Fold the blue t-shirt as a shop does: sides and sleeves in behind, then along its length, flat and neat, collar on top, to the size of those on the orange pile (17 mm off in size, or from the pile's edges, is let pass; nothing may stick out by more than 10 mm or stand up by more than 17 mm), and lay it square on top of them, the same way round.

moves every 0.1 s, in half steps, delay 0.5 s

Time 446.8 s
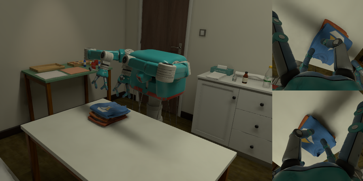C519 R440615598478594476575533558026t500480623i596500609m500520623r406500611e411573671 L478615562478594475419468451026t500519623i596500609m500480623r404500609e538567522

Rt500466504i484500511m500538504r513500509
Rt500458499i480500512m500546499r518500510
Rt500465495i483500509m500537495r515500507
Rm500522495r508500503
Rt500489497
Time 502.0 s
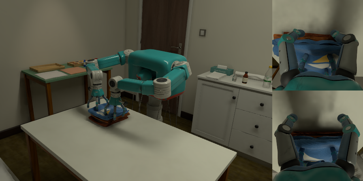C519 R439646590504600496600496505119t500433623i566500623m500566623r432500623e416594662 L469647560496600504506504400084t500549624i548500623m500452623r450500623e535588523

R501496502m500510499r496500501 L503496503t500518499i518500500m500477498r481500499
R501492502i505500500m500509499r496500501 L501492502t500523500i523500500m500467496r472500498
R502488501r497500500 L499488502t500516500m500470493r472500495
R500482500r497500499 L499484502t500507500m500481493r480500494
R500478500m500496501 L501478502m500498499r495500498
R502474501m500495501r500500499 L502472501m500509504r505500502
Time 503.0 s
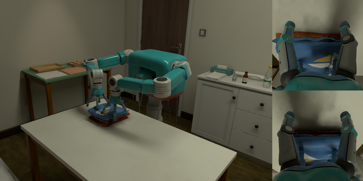C519 R439644590504600496600497506126t500427623i573500623m500578622r427500624e416593662 L469645560496600504506504400126t500572623i572500623m500416618r420500620e535587523

R511462499501500502500m500499500 L505462505497500497500m500497497
R511460497503500503500 L507460506m500496497
R514458496 L508458508499500498500
R516458496501500502500 L510458509499500498500
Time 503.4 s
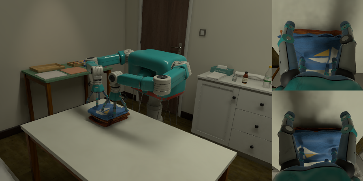C519 R439638590503600497600497506126t500427623i573500623m500573623r427500623e416590662 L469638560497600503506503400126t500572624i573500623m500430626r426500623e534584523

R516460496501500502500 L508458508
R516464496 L509462507499500498500
R514466496501500502500 L509466507
R511472499 L506472508498502499500
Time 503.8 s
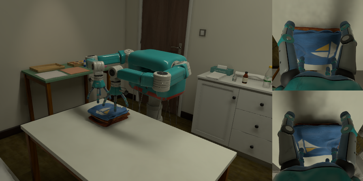C519 R441630589502600499600498506126t500427623i573500623m500572623r427500623e417585659 L470630561498600502506502400126t500572624i573500623m500429624r427500623e534579523

R509478498 L505478505498502499500
R506486500 L505484504
R504492501 L503492503
hold
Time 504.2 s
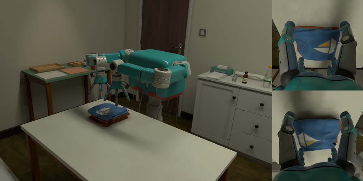C519 R444622588500600500600500506126t500427623i573500623m500572623r427500623e418581656 L472622562500600500506500400126t500572624i573500623m500427623r428500623e533575523

hold
hold
hold
R495500495
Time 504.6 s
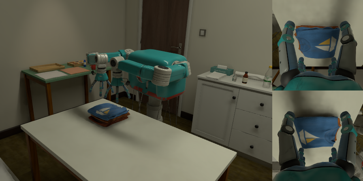C519 R446618588500600500600500506126t500427623i573500623m500572623r427500623e419578654 L473618563500600500505500400126t500572624i573500623m500427623r428500623e533572524

R487500486499500502500
R481502478497500503500
R478504473497500503500
R472504467495502505500
R470506460492502506500
R469508456494500507500
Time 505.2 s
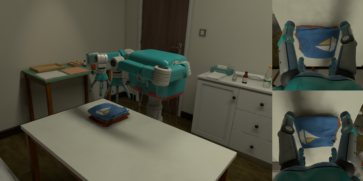C519 R445618587500600500600500506126t500427623i573500623m500572623r427500623e419578654 L473618563500600500505500400126t500572624i573500623m500427623r428500623e533572524

R467510455494500507500
R470512458492500506500
R474512460492502506500
R475512462492502506500
